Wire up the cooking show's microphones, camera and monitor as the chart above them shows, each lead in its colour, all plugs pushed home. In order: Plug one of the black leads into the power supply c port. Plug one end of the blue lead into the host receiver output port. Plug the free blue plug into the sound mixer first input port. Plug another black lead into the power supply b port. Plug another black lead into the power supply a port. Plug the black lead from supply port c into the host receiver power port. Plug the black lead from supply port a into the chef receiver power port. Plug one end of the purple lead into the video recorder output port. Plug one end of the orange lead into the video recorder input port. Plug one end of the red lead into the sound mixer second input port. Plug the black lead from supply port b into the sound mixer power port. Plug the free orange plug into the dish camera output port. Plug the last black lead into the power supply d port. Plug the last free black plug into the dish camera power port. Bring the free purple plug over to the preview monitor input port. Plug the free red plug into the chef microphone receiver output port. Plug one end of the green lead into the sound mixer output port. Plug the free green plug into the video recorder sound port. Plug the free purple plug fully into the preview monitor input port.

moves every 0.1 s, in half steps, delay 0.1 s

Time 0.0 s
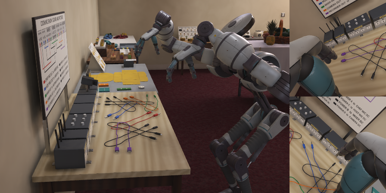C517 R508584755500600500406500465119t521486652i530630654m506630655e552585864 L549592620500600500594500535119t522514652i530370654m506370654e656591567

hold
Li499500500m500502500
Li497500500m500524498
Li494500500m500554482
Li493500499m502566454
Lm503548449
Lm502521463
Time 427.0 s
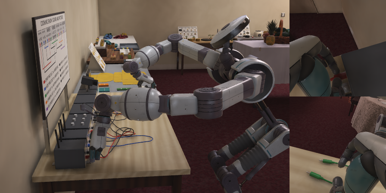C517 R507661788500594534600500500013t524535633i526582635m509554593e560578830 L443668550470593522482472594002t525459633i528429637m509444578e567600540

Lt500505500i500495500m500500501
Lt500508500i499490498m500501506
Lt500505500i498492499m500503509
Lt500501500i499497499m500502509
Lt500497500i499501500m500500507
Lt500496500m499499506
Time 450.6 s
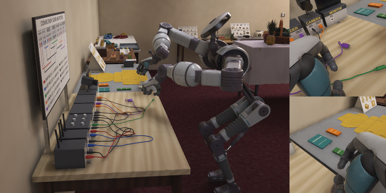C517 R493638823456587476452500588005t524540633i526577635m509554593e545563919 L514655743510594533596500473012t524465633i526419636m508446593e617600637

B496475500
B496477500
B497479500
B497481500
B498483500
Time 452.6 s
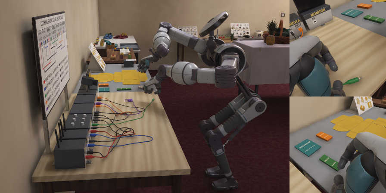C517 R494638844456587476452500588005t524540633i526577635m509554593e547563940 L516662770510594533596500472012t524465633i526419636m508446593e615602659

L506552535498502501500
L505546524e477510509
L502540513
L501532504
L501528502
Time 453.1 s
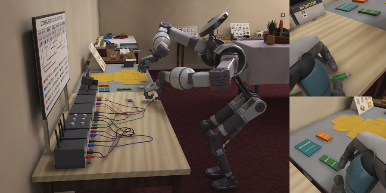C517 R494638844456587476452500588005t524540633i526577635m509554593e547563940 L518674777510594532596500470012t524465633i526419636m508446593e608606661

L500516500
hold
Li499499500
Lt499500501
Lt499499501i500502500
Lt499495500i500505500
hold
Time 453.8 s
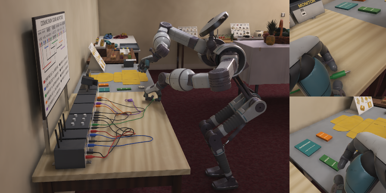C517 R494638844456587476452500588005t524540633i526577635m509554593e547563940 L518677777510594532596500470012t525465633i526419635m508446593e607607661

Li501505500
Li501505501
hold
Lt499498501i500505500
Lt500497501i500505500
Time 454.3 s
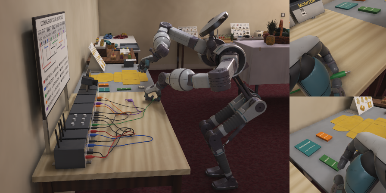C517 R494638844456587476452500588005t524540633i526577635m509554593e547563940 L518677777510594532596500470004t524460632i527427636m508446593e607607661

Lt500497501i500505500
Lt500496501i500501500
Lt500495497i501506496m500500498
Lt501487494i503513492m500501496
Lt502482490i504519488
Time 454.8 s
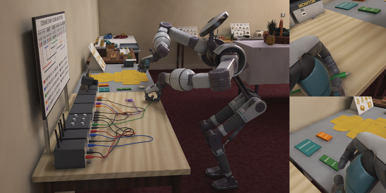C517 R494638844456587476452500588005t524540633i526577635m509554593e547563940 L518677777510594532596500470000t525458633i527430636m508446592e608607661

L500496500i503517489m500500496
L500488500t502481491i503518489m500500496
L500474500t502483492i503517491m500500496
L500464500t501487494i502513493m500500496
L500454500t501491496i502510495m500500496
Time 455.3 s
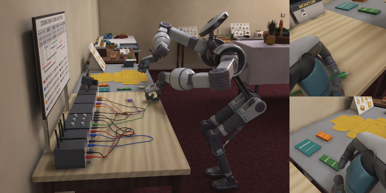C517 R494638844456587476452500588005t524540633i526577635m509554593e547563940 L518674777510594532596500471000t524457632i527432635m508446586e608606661

L500454500t501492496i502508495m501500496
L498470501m501500496
L500488500m500499497
hold
L500500500
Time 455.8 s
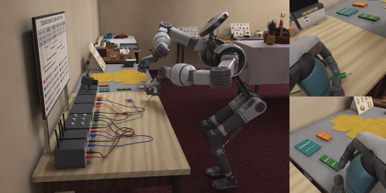C517 R494638844456587476452500588005t524540633i526577635m509554593e547563940 L518666777510594532596500471000t524457633i528432635m509446580e609604661

hold
L498500497500498500500e500492500
L495494484500492500500
L491488467498482501500
L486482451496472501500
L483478439496466501500
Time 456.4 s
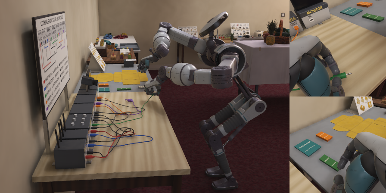C517 R494638844456587476452500588005t524540633i526577635m509554593e547563940 L516665774508594533597500476000t524457633i528432635m509445579e611603660

L481476432496464501500t502491496i501508496m500499500
L479476431494462499500t502489495i501510495
L479476431493462500500t502487493i502512493
L477476430493462500500t502485492i502514491e513488498
L477474430494462499500t503483491i503516490e510484497
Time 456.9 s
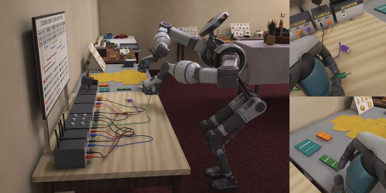C517 R494638844456587476452500588005t524540633i526577635m509554593e547563940 L511659757498595530600500508000t525457633i528432635m509444579e618602658

L477474430493460497500t503480490i501518489
L479476431493460497500t503480489i500518488
L477474430493462497500
L475476432493462497500i504518488
L472478434493460497500
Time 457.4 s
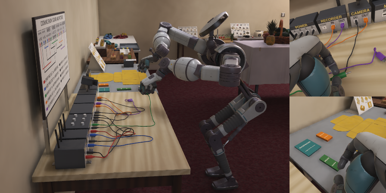C517 R494638844456587476452500588005t524540633i526577635m509554593e547563940 L505652738490597524591499542000t525457633i528432636m509444579e620599657

L467480440495460496500
L457484447499462496500e459486512
L443490460503462498500e450484516
L430494469506462501500
L424496476508462501500
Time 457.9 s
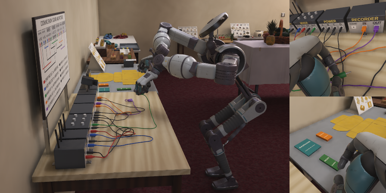C517 R494639844457587476452500588005t524540633i526577635m509554593e547563940 L495648724485597519571497570000t525457633i527432636m509444579e613597659

L425504478508462501500
L423502479510462503500e431498531
L423500479508462504500e432496532
L423500479508462504500e436496534
L423498479509462506500e437496536
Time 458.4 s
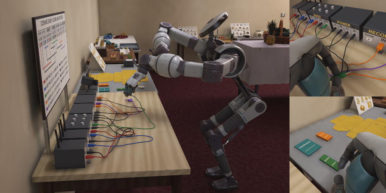C517 R494639844456587476452500588005t524540633i526577635m509554593e547563940 L475648718477595521544491589000t525457633i527432636m509444579e596596666

L426502480507462507500
L429514480506462505500
L423520482506462508500
L427540481506464508500
L437556484505468506500e445522543
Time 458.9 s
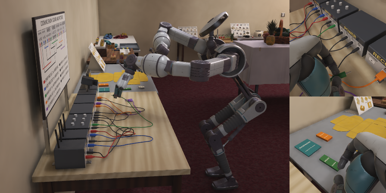C517 R494638844456587476452500588005t524540633i526577635m509554593e547563940 L455649712466592519513484598000t525457633i527432636m509444579e580598676

L449560488505474506500e459522535
L464550491502482506500e472520526
L478536494501488504500e480516517
L490518497t503481490
Lt503485492i503514491m500500499
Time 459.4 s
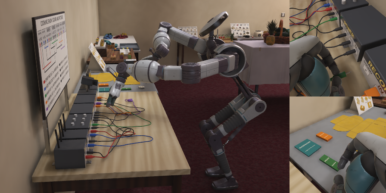C517 R494638844456587476452500588005t524540633i526577635m509554593e547562940 L443661709458590515493481598000t525457633i527432636m509444579e570603685

L498498501t502489495i502511494m500499498
Lt502492496i502508495
hold
L500500500m500500501
hold
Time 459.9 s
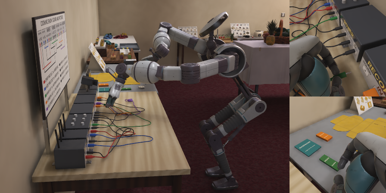C517 R494638844456587476452500588005t524540633i526577635m509554593e547563940 L442662709458590514493481598000t525457633i528432636m509443577e569603685

L497502500499498498500
L489508498500498493500
L480514500502496486500
L473518497503494480500
L472518498501496482500t501491496m500501500
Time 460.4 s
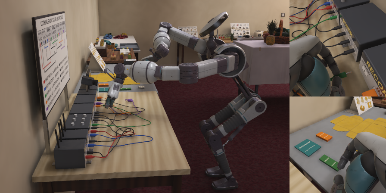C517 R494638844456587476452500588005t524540633i526577635m509554593e547563940 L440663708462591514490481598000t525457633i528432636m509443578e566603688

L472518498501498487500
L476514498500498493500t501490495i501510494
L486508498t501491496i501509495
Lt501492496i501508495
hold
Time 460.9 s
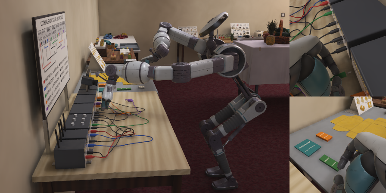C517 R494638844456587476452500588005t524540633i526577635m509554593e547563940 L434668708472595514486481597000t525457633i527432636m509444578e557605698

hold
L493500500500504500500
L486502501500508500500
L486502501
L489500498
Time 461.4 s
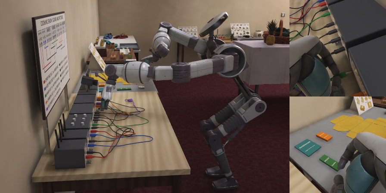C517 R494638844456587476452500588005t524540633i526577635m509554593e547563940 L433668708472595515488481597000t525457633i527432636m509444578e557605699

L492498499
L492500499
L492500499
L492500499500498500500
L490500500500496500500t502490495i502510494
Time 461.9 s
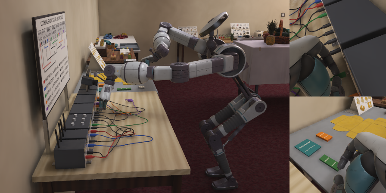C517 R494638844456587476452500588005t524540633i526577635m509554593e547563940 L431668708472595515489481598000t525457633i527432636m509444578e555605701

L491502501500494500500t502488494i502512493
L491502501500492500500t503486493i503514492e487494517
L491502501500492500500t503484492i504516490
L490500500500494500500t503482491i504518489
L490504500500496500500t504481490i504518488
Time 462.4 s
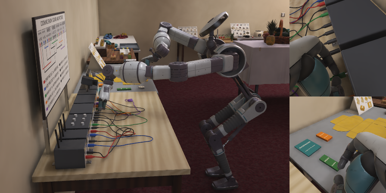C517 R494638844456587476452500588005t524540633i526577635m509554593e547563940 L429668708471595514484481597000t524457632i527432636m509444578e553605703

L490502500
L488502501
hold
L488502501
L487502499
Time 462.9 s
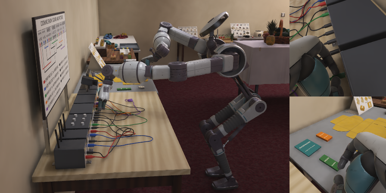C517 R494638844456587476452500588005t524540633i526577635m509554593e547563940 L429668708471595513482481597000t523456632i527432636m509444578e552605705

hold
L490502500
L490502500
hold
hold
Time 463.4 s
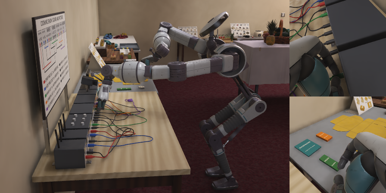C517 R494638844456587476452500588005t524540633i526577635m509554593e547563940 L428668707471595513482481597000t523456632i527432636m509444578e552605706

L491502501
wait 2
L498502501
L506500501
L507500503
hold
